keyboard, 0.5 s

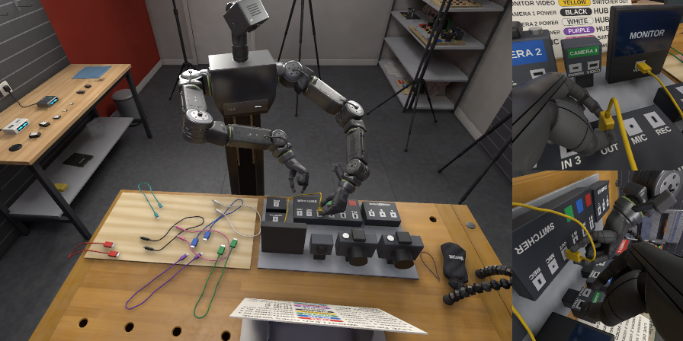R 131 771 723, -10 72 -69, 99 5 -10, 9, tips 13 24 104, 13 54 105, 5 37 63, -9 33 55, -18 32 50. L 221 850 688, -66 75 6, 9 0 100, 10, tips 16 -24 104, 15 -55 106, 5 -37 53, -9 -36 47, -18 -35 43. Base. Camera 925, -2 68 74, 100 4 0

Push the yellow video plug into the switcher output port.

L> z12 thumb -2 8 1 index -1 -7 0 middle 0 1 7 ring 0 2 7 little -1 1 5
